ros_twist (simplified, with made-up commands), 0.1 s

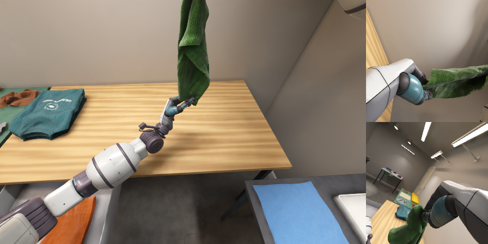R 648 -54 1471, 7 53 -85, 12 84 53, 0, tips 25 51 152, 25 74 155, 6 69 153. L 656 -35 1081, 5 -86 51, -100 -6 -1, 0, tips 23 -48 154, 32 -64 155, 11 -63 156. Base. Head 0 49. Camera 159 0 1498, 66 0 -75, 0 -100 0

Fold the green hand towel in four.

right_twist: {linear: {x: 0.002, y: -0.131, z: -0.010}, angular: {x: 0.17, y: 0.14, z: -0.23}}
right_gripper: {position: 0.000}
right_thumb: {thumb_x: 0.000, thumb_y: 0.000, thumb_z: 0.000}
right_index: {index_x: 0.000, index_y: 0.000, index_z: 0.000}
right_middle: {middle_x: 0.000, middle_y: 0.000, middle_z: 0.000}
left_twist: {linear: {x: -0.002, y: 0.033, z: 0.033}, angular: {x: 0.58, y: 0.01, z: -0.14}}
left_gripper: {position: 0.000}
left_thumb: {thumb_x: 0.000, thumb_y: 0.000, thumb_z: 0.000}
left_index: {index_x: 0.000, index_y: 0.000, index_z: 0.000}
left_middle: {middle_x: 0.000, middle_y: 0.000, middle_z: 0.000}
cmd_vel: {linear: {x: 0.000, y: 0.000}, angular: {z: 0.00}}
head: {pan: 0.00, tilt: 0.00}
